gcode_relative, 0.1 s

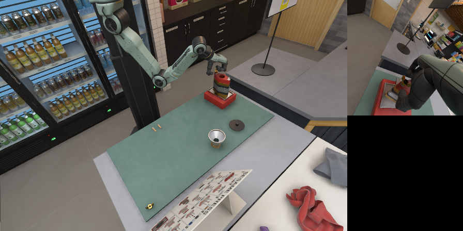R 292 519 1051, -1 5 -100, -8 100 5, 29, tips 22 22 131, 22 88 131, 8 52 87, -13 49 77. Base. Camera 1157 55 1685, -68 12 -72, 27 96 -10

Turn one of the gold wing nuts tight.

G91 G1 X0.0 Y0.0 Z0.0 A0.0 B0.0 C0.0 S41.2
M100 (thumb) -0.1 -2.5 4.5
M100 (index) -0.9 3.3 5.4
M100 (middle) 0.5 -0.1 0.9
